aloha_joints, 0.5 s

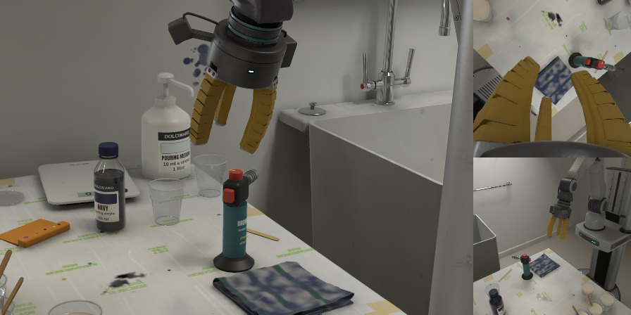R joints -15 14 113 32 122, 478 110 263, 34 9 -94, 90 -31 30, 51. Torso joints 508. Camera -402 509 555, 86 -41 -32, -42 -91 2
[-0.255, 0.245, 1.978, 0.559, 2.125, 0.51, 0.508]

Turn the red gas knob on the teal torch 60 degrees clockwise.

[-0.070, 0.482, 1.702, 0.607, 1.807, 0.50, 0.508]
